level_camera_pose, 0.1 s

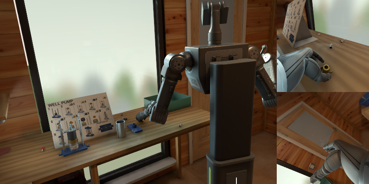R 745 195 1548, -78 -12 61, 59 16 79, 81, tips 13 -10 103, 18 89 104, 3 90 105, -11 90 102, -24 88 86. L -28 626 1528, -3 78 63, 100 0 5, 24, tips 13 -14 104, 13 -65 105, 5 -37 62, -8 -34 55, -18 -33 50. Base. Camera 656, -2 26 97, 100 8 0
R686549637422488561559516579081t500500500i500500500m500500500r500500500l500500500 L493656632497578563600500505024t500500500i500500500m500500500r500500500l500500500 B500500500

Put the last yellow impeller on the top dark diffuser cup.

L493657633497578563600500505024r500500501
